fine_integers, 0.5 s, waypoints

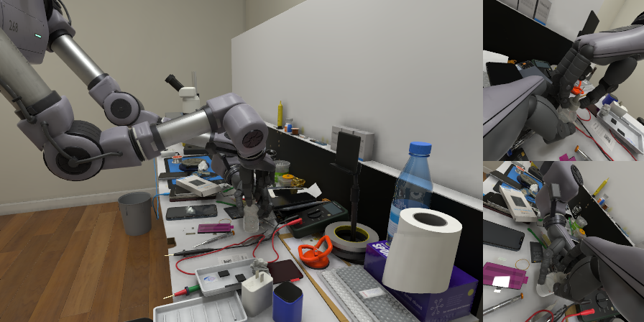R 536 -106 90, 0 0 -100, 55 83 0, 21, tips 15 27 124, 22 63 125, 5 62 125, -11 40 66, -27 38 59. L 535 -105 48, -36 -79 -50, -91 42 -1, 31, tips 17 -24 124, 22 -69 125, 5 -70 124, -12 -43 56, -28 -40 51. Base. Camera 319 -733 378, 28 92 -28, 96 -29 -1
53568,-10551,8972,9019,30078,55,2057,1535,2719,12403,2189,6318,12530,500,6236,12513,-1129,3987,6588,-2707,3769,5917,53501,-10525,4844,11594,-18321,6828,3096,1693,-2382,12433,2247,-6925,12522,500,-7033,12385,-1177,-4281,5572,-2777,-4028,5095,0,0,0

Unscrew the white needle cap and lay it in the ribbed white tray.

53364,-10495,8968,8998,30086,59,192,1576,3452,12209,2114,5499,12388,500,5424,12329,-1129,3987,6388,-2708,3768,5772,53021,-10407,4184,11644,-18291,6712,1621,1954,-6943,10313,2054,-4350,11588,500,-4614,11405,-1162,-4244,5605,-2745,-3994,5118,3,0,0
